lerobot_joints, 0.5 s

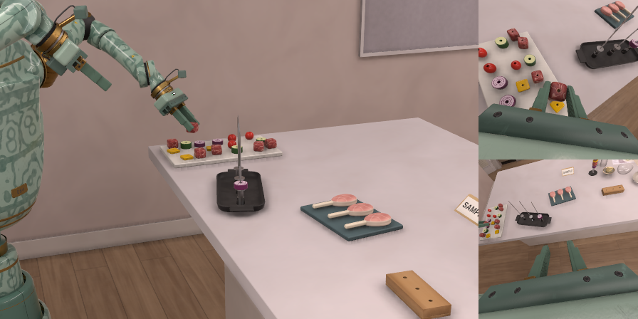R joints 113 46 -72 103 -107 86 -11, 524 -125 391, 48 52 -70, 74 -68 1, 34. L joints 58 113 -76 127 62 -28 -128, 391 506 118, 71 4 -71, 5 -100 -1, 31. Torso joints 347. Base. Camera 1447 -1416 734, -40 86 -32, 91 42 -1
{"right_j1.pos": 113.0, "right_j2.pos": 46.1, "right_j3.pos": -71.6, "right_j4.pos": 102.7, "right_j5.pos": -107.2, "right_j6.pos": 86.1, "right_j7.pos": -10.5, "right_grip.pos": 31, "left_j1.pos": 58.3, "left_j2.pos": 113.5, "left_j3.pos": -76.3, "left_j4.pos": 127.0, "left_j5.pos": 61.7, "left_j6.pos": -28.2, "left_j7.pos": -128.0, "left_grip.pos": 28, "t1.pos": 346.5, "forward.pos": 0.0, "left.pos": 0.0, "turn_left.pos": 0.0}

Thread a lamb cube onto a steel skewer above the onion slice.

{"right_j1.pos": 113.0, "right_j2.pos": 46.1, "right_j3.pos": -71.6, "right_j4.pos": 102.7, "right_j5.pos": -107.2, "right_j6.pos": 86.1, "right_j7.pos": -10.6, "right_grip.pos": 31, "left_j1.pos": 62.8, "left_j2.pos": 92.1, "left_j3.pos": -59.1, "left_j4.pos": 132.3, "left_j5.pos": 69.4, "left_j6.pos": -73.1, "left_j7.pos": -96.0, "left_grip.pos": 27, "t1.pos": 346.3, "forward.pos": 0.0, "left.pos": 0.0, "turn_left.pos": 0.0}
